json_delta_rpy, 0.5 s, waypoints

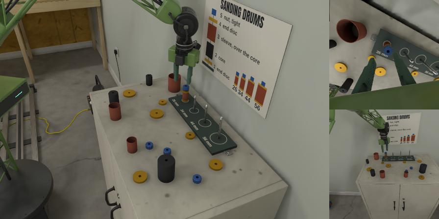R 957 163 105, 0 0 -100, 96 -28 0, 45. Base. Camera 1069 -783 656, -15 79 -59, 98 20 1

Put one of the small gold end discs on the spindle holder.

{"arm": {"position": {"x": -31.5, "y": -7.9, "z": 2.0}, "rotation": {"roll": 0.0, "pitch": 0.0, "yaw": 33.3}}}
